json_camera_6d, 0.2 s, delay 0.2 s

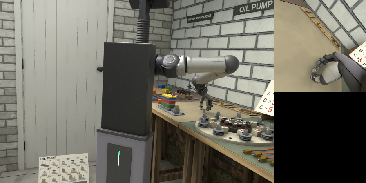R 431 111 1510, -14 97 20, 94 7 32, 30, tips 13 18 105, 20 61 106, 5 61 106, -8 34 55. Base. Camera 1203, 6 -99 -16
{"arm": {"position": [0.431, 0.111, 1.510], "rotation": [-0.300, -0.232, 0.925, 0.944, 0.067, 0.323], "gripper": 0.030, "thumb": [0.013, 0.018, 0.105], "index": [0.020, 0.061, 0.106], "middle": [0.005, 0.061, 0.106], "ring": [-0.008, 0.034, 0.055]}, "base": [0.000, 0.000, 0.000]}

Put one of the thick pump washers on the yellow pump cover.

{"arm": {"position": [0.475, 0.085, 1.511], "rotation": [-0.301, -0.228, 0.926, 0.945, 0.060, 0.322], "gripper": 0.030, "thumb": [0.013, 0.018, 0.105], "index": [0.020, 0.061, 0.106], "middle": [0.005, 0.061, 0.106], "ring": [-0.008, 0.034, 0.055]}, "base": [0.000, 0.000, 0.000]}
